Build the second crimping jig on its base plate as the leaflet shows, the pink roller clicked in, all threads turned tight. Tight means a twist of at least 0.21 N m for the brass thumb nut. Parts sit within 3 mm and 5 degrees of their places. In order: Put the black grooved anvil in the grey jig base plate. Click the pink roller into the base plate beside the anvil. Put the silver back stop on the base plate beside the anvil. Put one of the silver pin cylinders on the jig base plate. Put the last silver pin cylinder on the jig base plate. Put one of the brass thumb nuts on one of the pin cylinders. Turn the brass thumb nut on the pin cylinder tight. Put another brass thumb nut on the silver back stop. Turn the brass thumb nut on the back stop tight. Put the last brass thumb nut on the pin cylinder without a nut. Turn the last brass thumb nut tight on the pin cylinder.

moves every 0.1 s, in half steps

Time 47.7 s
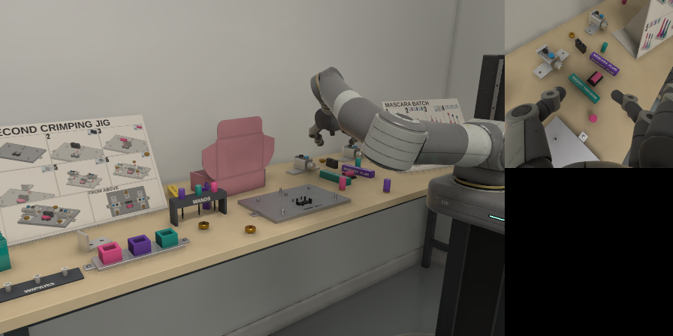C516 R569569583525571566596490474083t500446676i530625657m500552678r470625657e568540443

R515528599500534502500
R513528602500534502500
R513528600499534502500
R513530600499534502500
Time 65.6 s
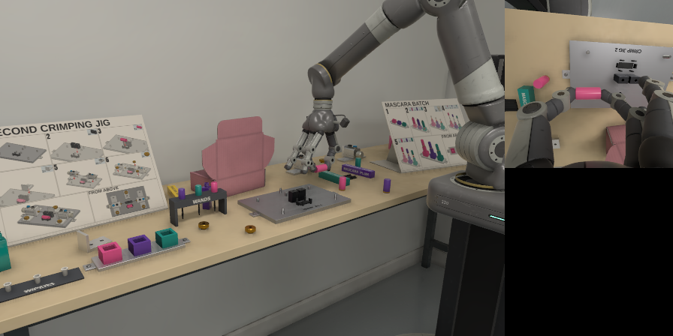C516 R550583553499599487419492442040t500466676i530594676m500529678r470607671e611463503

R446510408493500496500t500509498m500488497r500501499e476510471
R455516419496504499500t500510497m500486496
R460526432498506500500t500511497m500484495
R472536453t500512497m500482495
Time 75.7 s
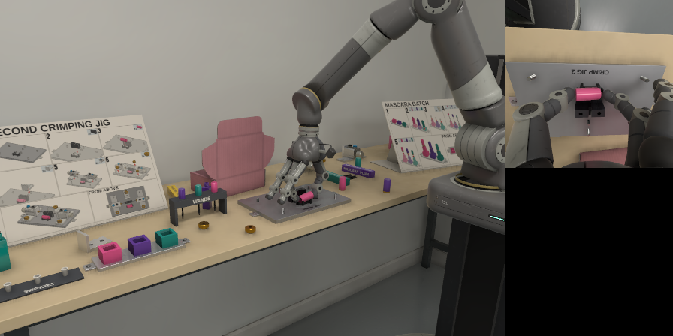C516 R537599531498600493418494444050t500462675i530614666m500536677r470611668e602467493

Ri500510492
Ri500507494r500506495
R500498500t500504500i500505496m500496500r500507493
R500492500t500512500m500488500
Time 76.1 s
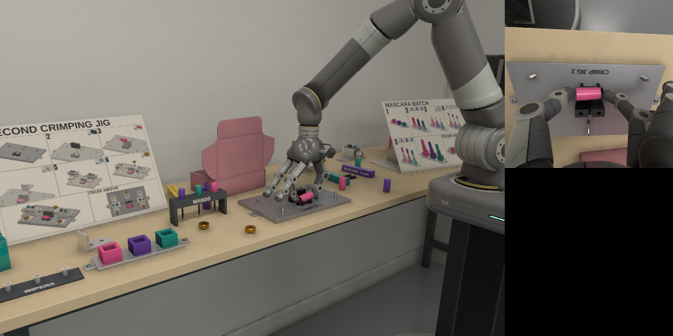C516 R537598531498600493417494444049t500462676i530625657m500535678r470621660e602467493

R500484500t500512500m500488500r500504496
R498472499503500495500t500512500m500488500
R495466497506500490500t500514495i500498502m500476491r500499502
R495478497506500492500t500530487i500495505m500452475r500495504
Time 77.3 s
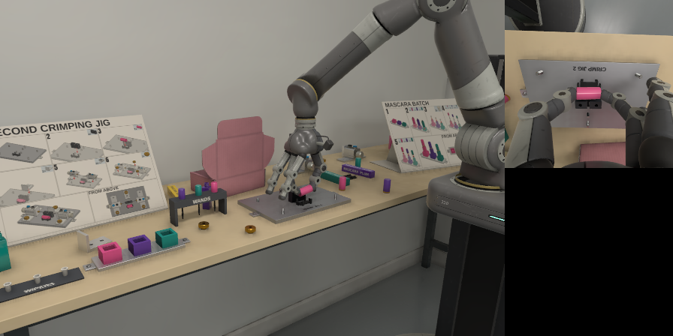C516 R537593531502600497417500444038t500468676i530606671m500529677r470606671e604466491

Rr500492505
Ri500497502r500491504
Ri500497501r500493503
hold
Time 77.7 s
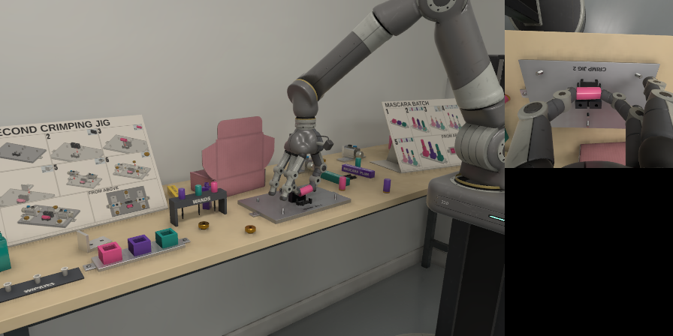C516 R537593531502600497417500444038t500468676i530600674m500529677r470596675e604466491

R500504500i500499500r500498501
R500510500i500497501
R500514500
R500518500i500496502
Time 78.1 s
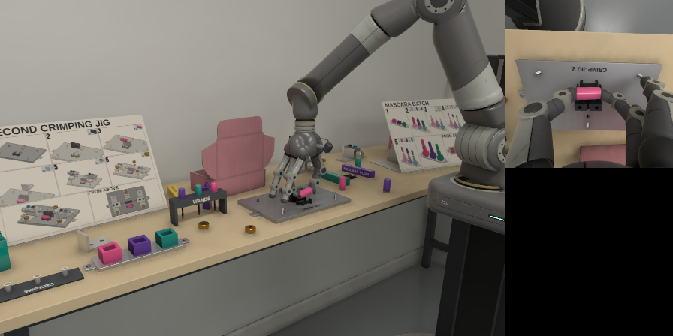C516 R536595531502600497417500444038t500468676i530598675m500529677r470595676e602467491

R500520500
R500520500498498500500e484508496
R502514500
R500506500500500500500
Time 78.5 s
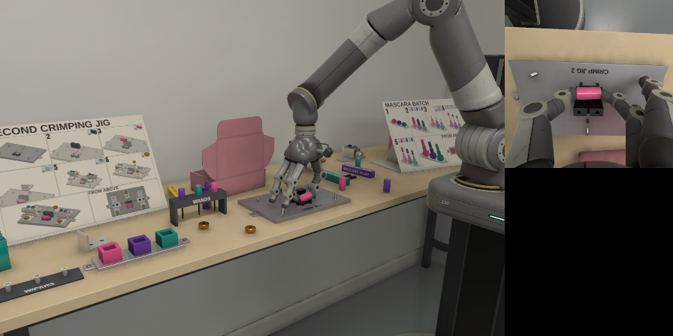C516 R537598531502600496418499443038t500468676i530596676m500529677r470595676e600468491

hold
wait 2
R500510498
R500516498
hold
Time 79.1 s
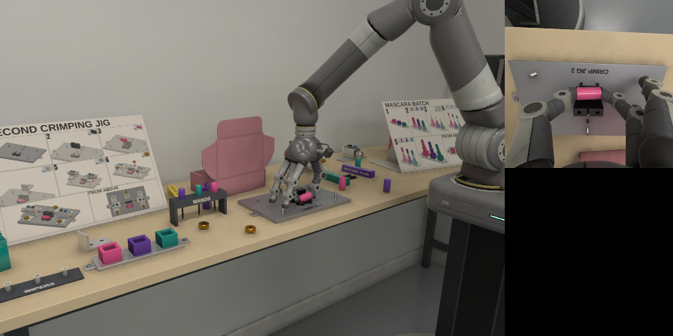C516 R537598531501600496418499443038t500469675i530595676m500530677r470595676e599468491

R500518498
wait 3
R500522498
R500528498
R500530498
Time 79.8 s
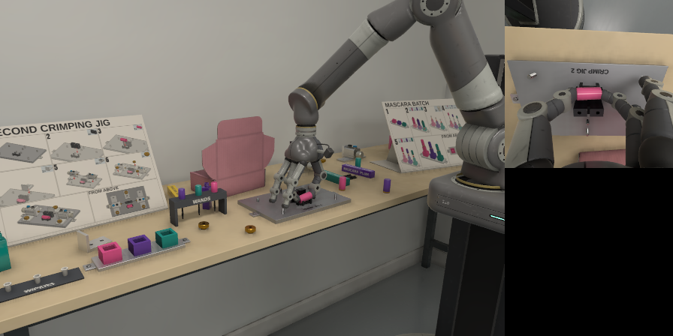C516 R537599531501600495418498443038t500469675i530596676m500530677r470595676e599469491

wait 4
R500532498
R500536498
hold
R498538499
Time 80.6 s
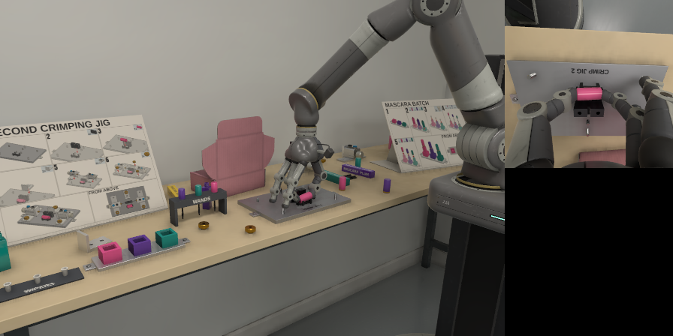C516 R537599531500600495418498443038t500469674i530596676m500530677r470595676e599469491

hold
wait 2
R497494497
R497458497
R500454500
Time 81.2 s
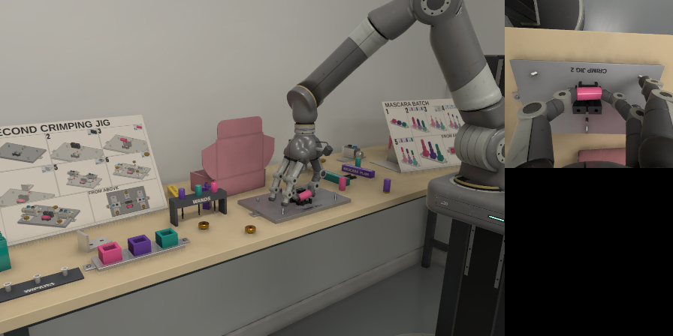C516 R536595531502600496418499443038t500469674i530596676m500530677r470595676e602467491

hold
hold
hold
R500506502492502502500
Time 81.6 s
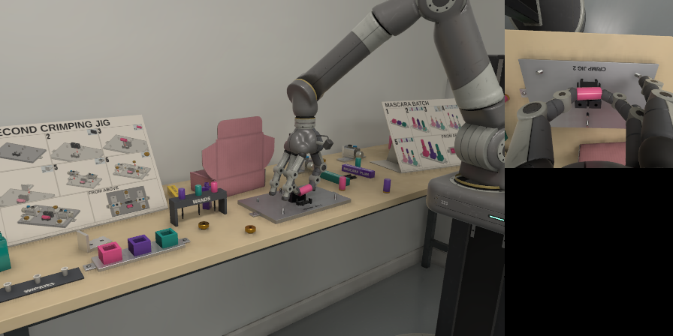C516 R536593531502600496418500443038t500469674i530596676m500530677r470595676e603467491

R501516506484506502500
R500522508486506501500
R501522504490502502500
R502518500
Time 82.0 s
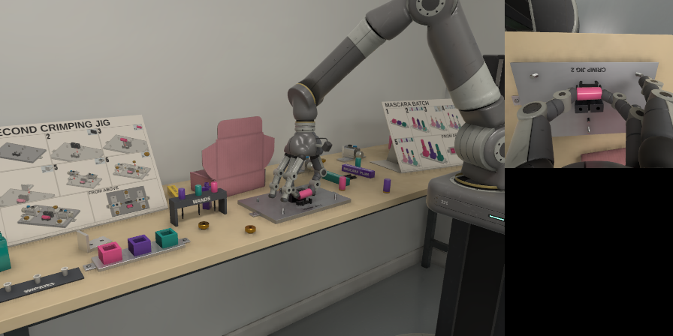C516 R537597532501599487416493446038t500469674i530595676m500530677r470595676e600468495

R500514500498502500500
R500512500
R500510502500500500500
R500508502
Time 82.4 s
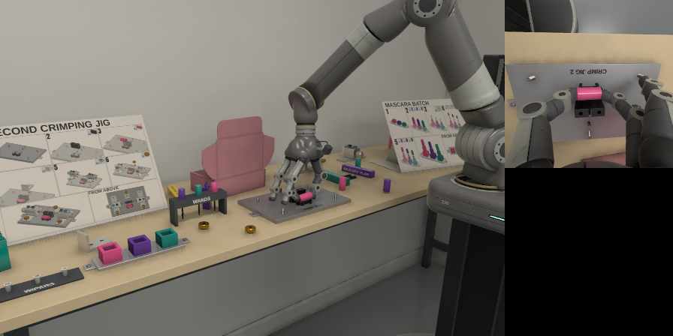C516 R537598531500599486416493447038t500469674i530595676m500530677r470595676e598469495

hold
R500510502
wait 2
R500504500t500523492m500464486
R500500498t500501500m500499501
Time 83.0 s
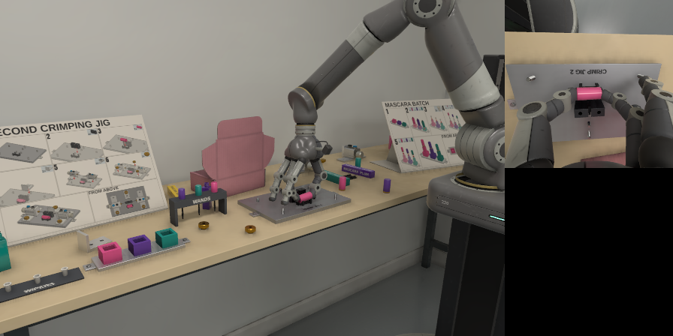C516 R537598531501599486416493447039t500469674i530595676m500531678r470595676e598469495

R500500498t500499500m500501500
R500500498t500497500m500502500
Rt500497500m500502499
Rt500493500i500508496m500505499r500509496
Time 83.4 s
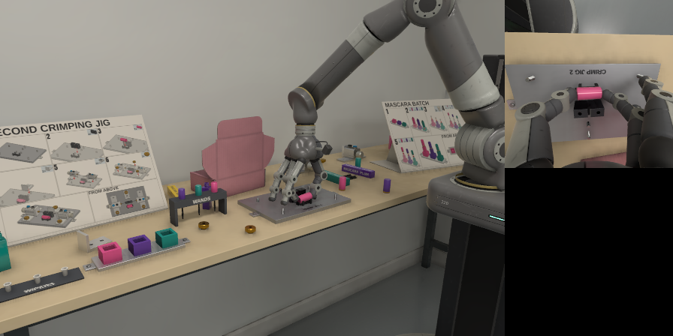C516 R537598531501599486416493447045t500466675i530596676m500534678r470595676e599469495

Rt500492501i500517490m500506500r500517491
Rt500494501i500517490m500504500r500517491
Rt500497501i500516489r500516490
Ri500514489r500515489
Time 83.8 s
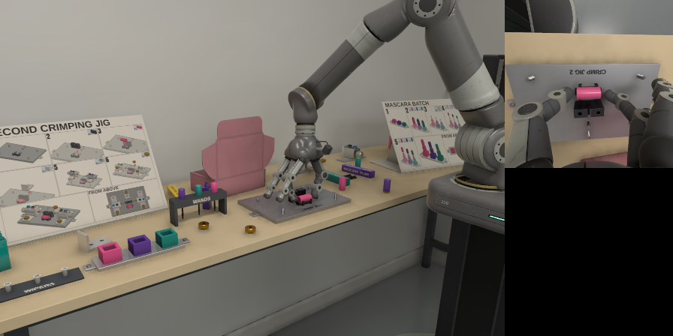C516 R537598531500599486416493447056t500460676i530612667m500539678r470612667e599469495

R500500500500498500500t500504500i500512490m500496500r500512490
R500498498500492500500t500505500m500495500r500508493
R500498498500488500500
R500500498t500505500i500502499m500495500
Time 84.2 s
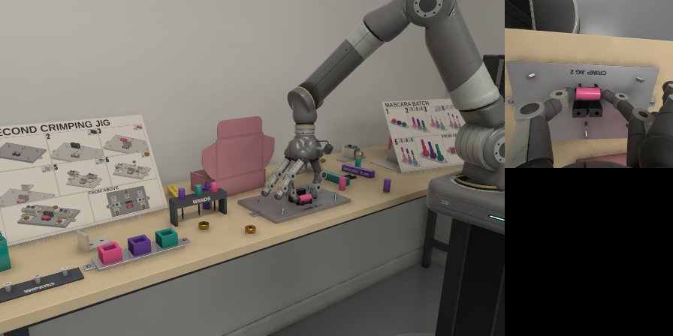C516 R537598531501599486419493442048t500463676i530624657m500534678r470624657e599469495

R500502500500498500500t500505500m500495500
R500504500t500505500
Rt500500501m500496500
Rt500503499i500498502m500494499r500499501
Rt500508498i500495505m500488497r500493506
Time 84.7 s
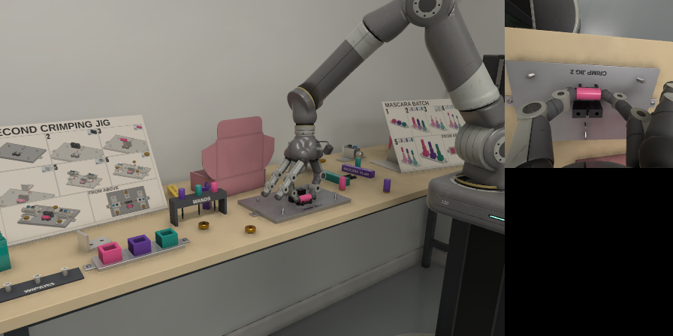C516 R537598531501599486419493442042t500466676i530625657m500531678r470624657e598469495

Rt500512497i500493506m500483495
Ri500492507r500492506
Rt500517495i500492506m500476492r500492506
R500502500t500530489i500493506m500457481r500492506
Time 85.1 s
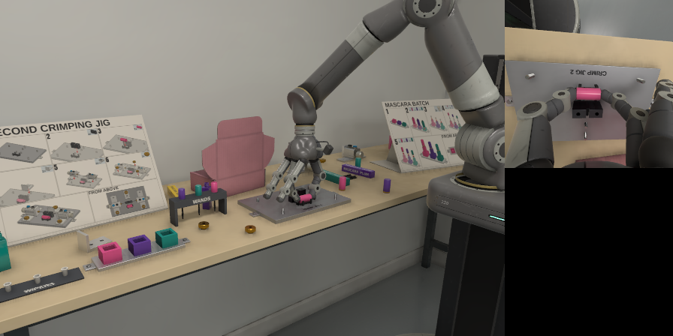C516 R537599531501599486419493442040t500467676i530616664m500530678r470615664e598469495

R500504500t500543479i500494504m500440463r500492505
R500506500t500543479i500492505m500440462r500492505
R500510500t500543479i500493505m500440462r500492505
R498518500i500492505r500492505
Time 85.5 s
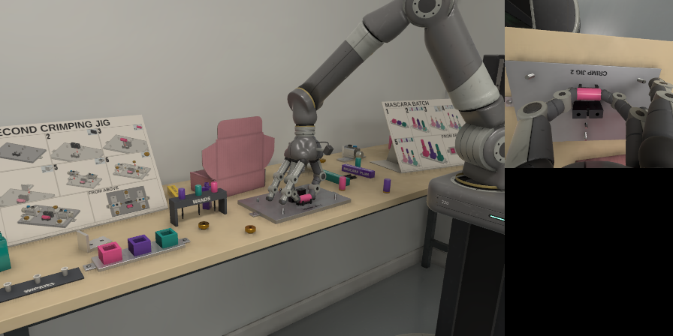C516 R537599531501599486419493442037t500469675i530609669m500529677r470607670e598469495

R498526499m500439462r500492505
R498530499i500499501r500494503
R498536499i500499500
R498538499
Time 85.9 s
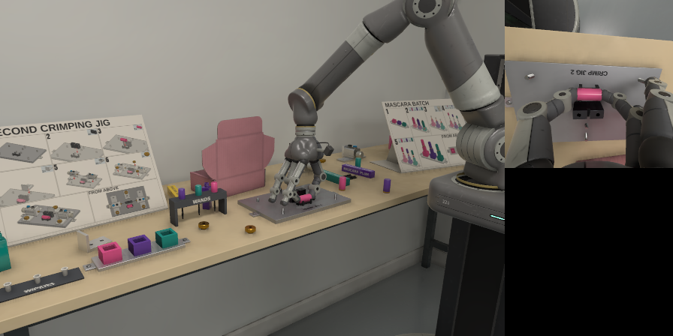C516 R537599531501599486419492442037t500470674i530604672m500530677r470599675e597469495

Ri500502498m500439463r500498501
hold
hold
R498520499t500522493i500504498m500465487
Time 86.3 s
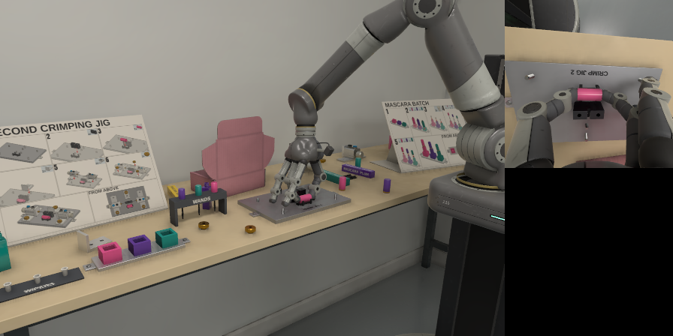C516 R537599531501599486419492442037t500470674i530601675m500530676r470596676e597469495

R497504497t500499500i500498501m500499501r500501499
R498502499t500499500i500498501m500501501
R498502499t500498499m500502500
Rt500498500i500498501m500503500
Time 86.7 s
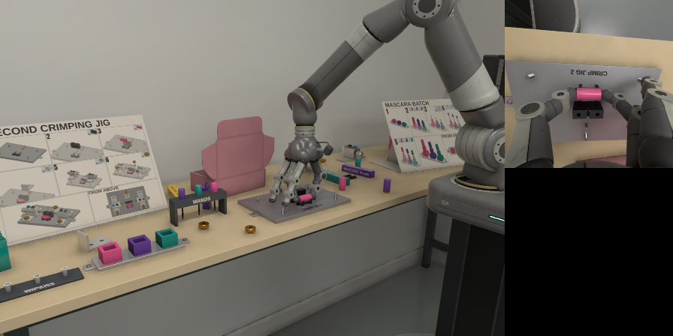C516 R537599531501599486419493442043t500466674i530599676m500532677r470597675e598469495

Rt500493500i500507496m500508500r500508496
Rt500489501i500514491m500509500r500515491
Rt500488502i500516490r500516490
Rt500493501i500518487r500516489
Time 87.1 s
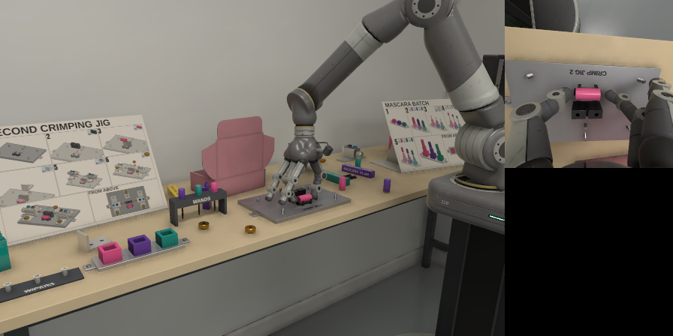C516 R536599531501599486419493442059t500458675i530610669m500540677r470609669e598469495

R500498500i500513490m500503501r500512491
R497472495497504497500t500498500i500509492m500503500r500509493
R493444487490510492500t500499500i500505496r500507495
R489448480483514490500i500504496m500502500
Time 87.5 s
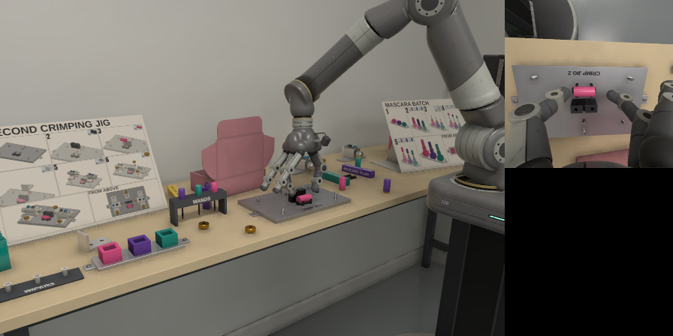C516 R535591529504598481416493446066t500454675i530622659m500543678r470623658e600468496

R484472477480520486500r500503498e472516503
R479486472478522485500
R477486467476520487500
R478480460475520490500
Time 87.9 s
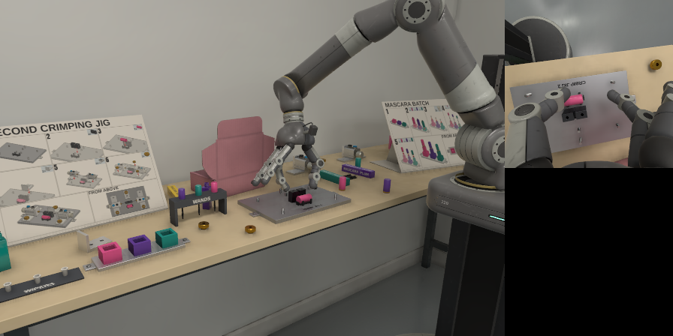C516 R531587522509593464408494461067t500454675i530624657m500544678r470625657e594472497

R475474451475522490500
R470474439475522492500
R470478429473522492500
R468486423476524494500
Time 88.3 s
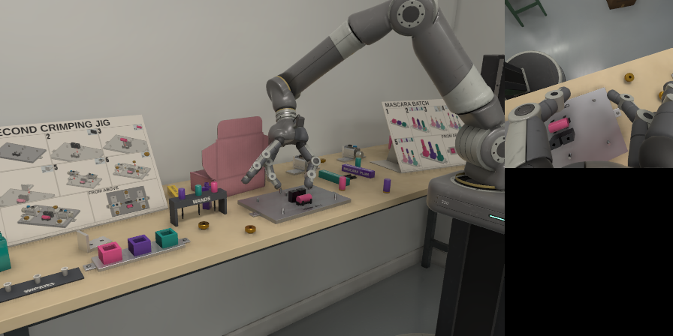C516 R525582509508585448403494476067t500454675i530625657m500544678r470625657e591474498

R462496423479526497500
R459502426479526499500
R459504436481526499500e485512483
R471504460487518499500
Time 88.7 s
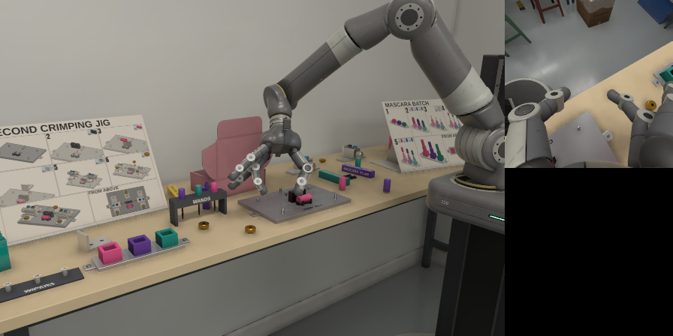C516 R516581493498576435400495496067t500454675i530625657m500544678r470625657e588476495

R488502484
R498500500499502502500
hold
hold
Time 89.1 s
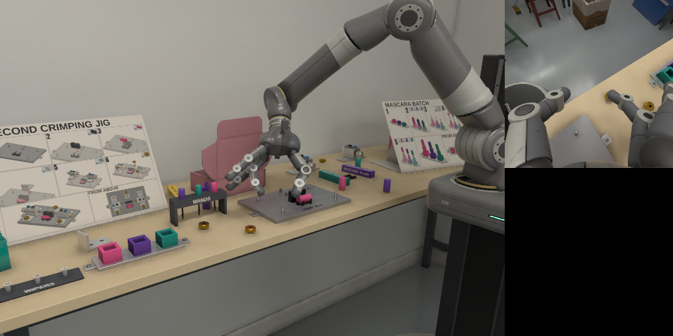C516 R515581491496574433400494500067t500454675i530625657m500544678r470625657e588476494

B505500500
B515500500
B527500500
B538500500
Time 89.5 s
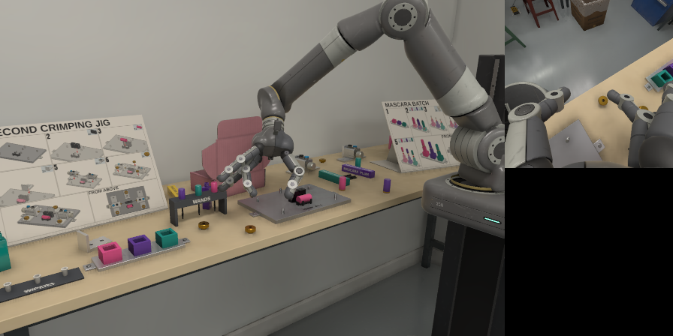C516 R508581486495574433400494500067t500454675i530625657m500544678r470625657e583476491

B547500499
B554500499
B560500499
B563500499
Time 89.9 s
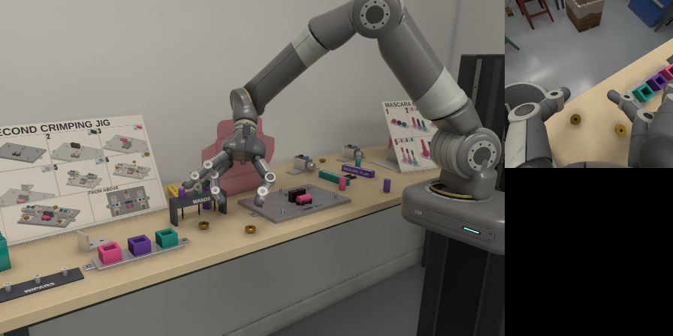C516 R488581472495574433400494500067t500454675i530625657m500544678r470625657e564476477

B563500499
B560500499
B556500499
B549500500
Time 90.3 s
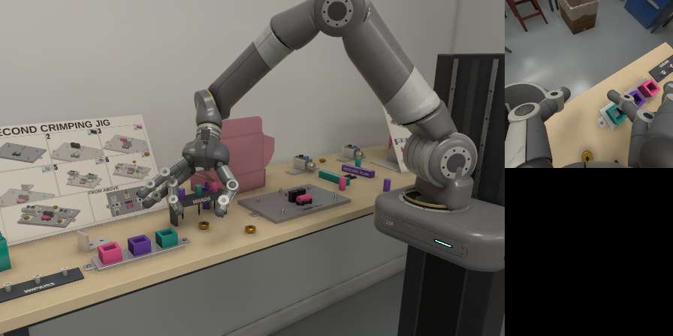C516 R466582457495574433400494500067t500454675i530625657m500544678r470625657e542476462

B540500500
B530500500
B519500500
hold
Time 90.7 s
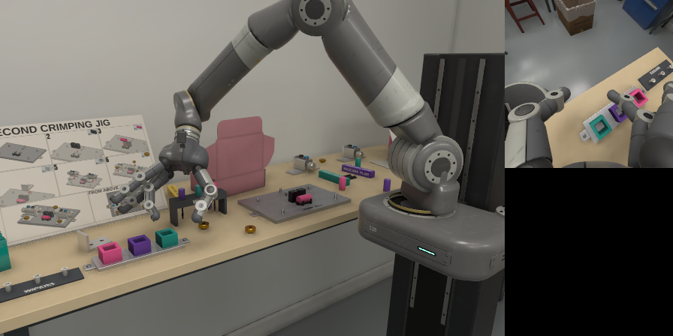C516 R457582450496574433400494500067t500454675i530625657m500544678r470625657e531476453

hold
R497498503502502500500 B500500500
R465502509510512499500
R432506515518522499500
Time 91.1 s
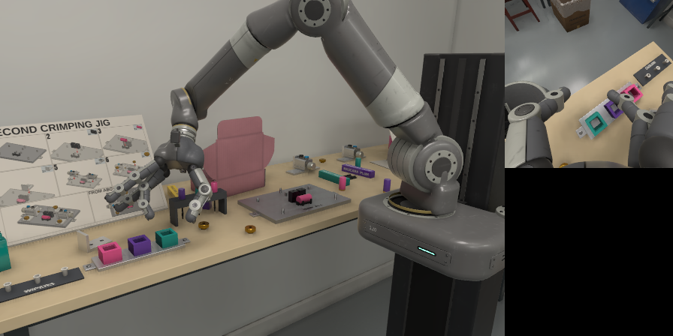C516 R451582452492578437400494506067t500454675i530625657m500544678r470625657e530476452

R418504517522526499500
R415500513522528497500
R414500503522528497500
R416498501522528497500
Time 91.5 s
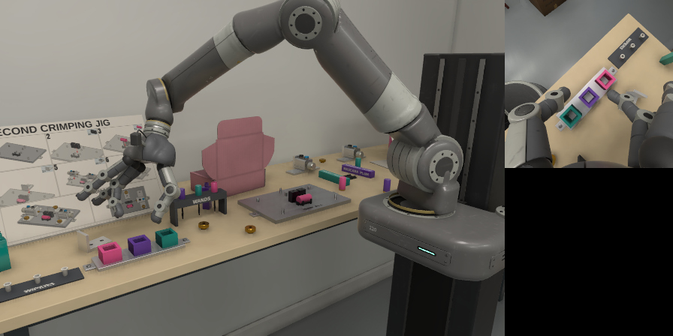C516 R433582454484587453403496525067t500454675i530625657m500544678r470625657e524482445

R418498502522530497500
R421498505521530495500
R423500507521528493500e462552462
R426502508521526493500e459560467
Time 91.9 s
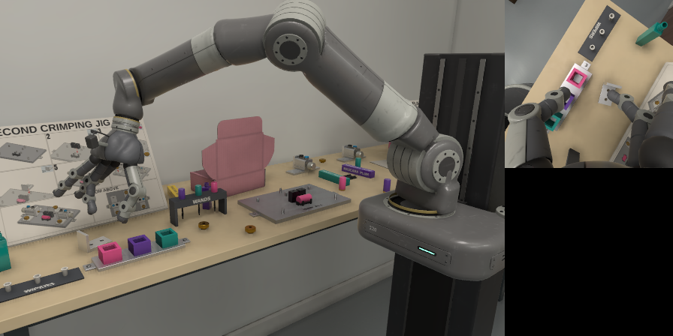C516 R418582456481593469410496543067t500454675i530625657m500544678r470625657e517491437

R430504507522524490500
R436506508524522488500
R446518505520518491500
R460528504515514492500
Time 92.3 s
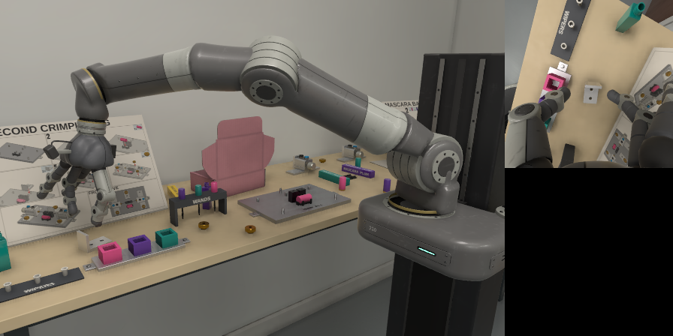C516 R404584458486598488418495556067t500454675i530625657m500544678r470625657e506507435

R480520503507508496500
hold
R500498500
hold
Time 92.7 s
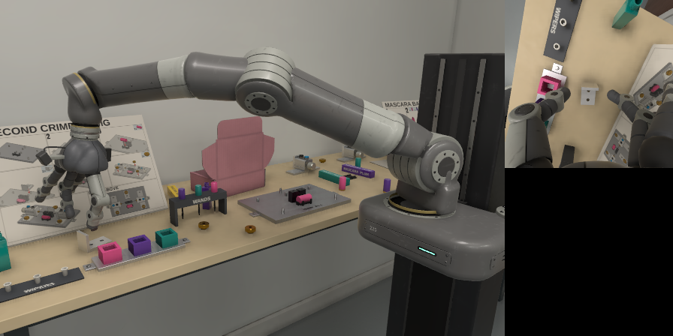C516 R401587458488599491420495559067t500454675i530625657m500544678r470625657e504512436

hold
hold
hold
R499520502t500505500m500495500
R497538505502502501500
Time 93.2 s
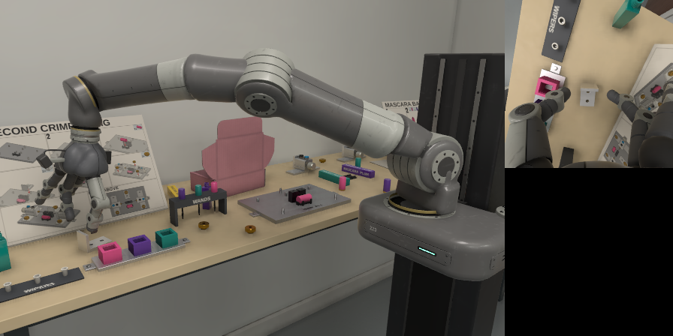C516 R401588459487599491419495559066t500455676i530625657m500544678r470625657e504513436

R497548505m500495500
R499544502t500505500m500495500
R500534502t500505500m500495500
R500520500m500495500
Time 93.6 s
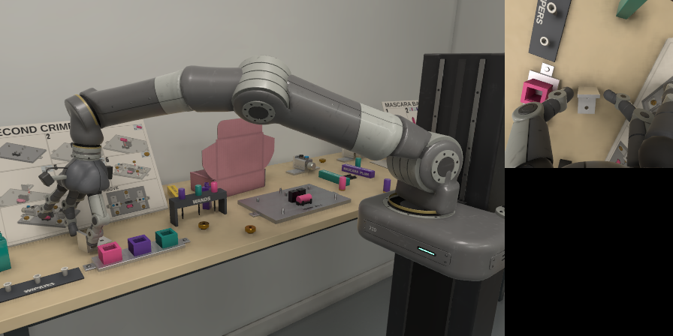C516 R400598460487599492420494560053t500461676i530625657m500537678r470625657e502516435

R500508498500500500500t500505500m500495500
R500504500t500505500m500495500
Rm500495500
R502502500t500505500m500495500
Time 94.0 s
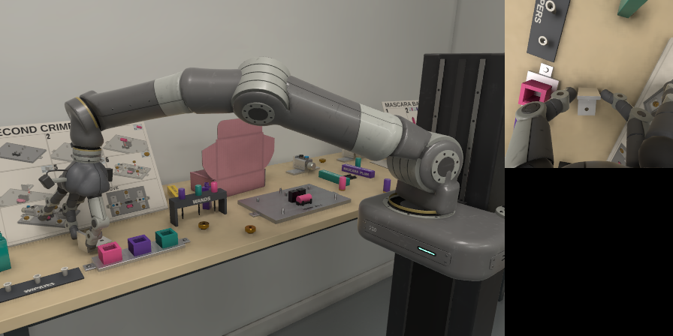C516 R400599460487599492420494560043t500466676i530625657m500531678r470625657e502516435

Rt500505500m500495500
R500500500m500495500
Rt500501500m500499500
Rt500508498i500497503m500487496r500498501
R500496500t500517495i500493506m500473490r500495504
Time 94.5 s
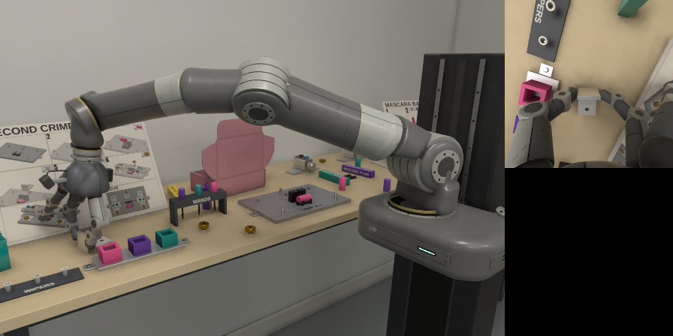C516 R400599459487599492420494560036t500469676i530624658m500528678r470623658e502516435

R505478503498500500500t500525491i500493506m500463484r500492507
R514456505497498503500i500492506r500492506
R527440510493494506500t500526490i500492506m500464484r500492506e526448496
R541434514489492507500t500525491i500492506r500492506
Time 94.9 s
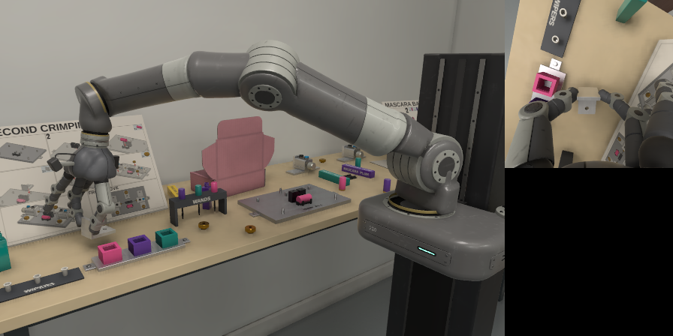C516 R405589461484598488418494558033t500470675i530614665m500526677r470614666e506509434

R555432523486490510500i500492505r500492505
R566430531482486511500i500492505r500492505
R575434535482484509500i500492505r500492505
R576442539482484509500i500492505r500492505
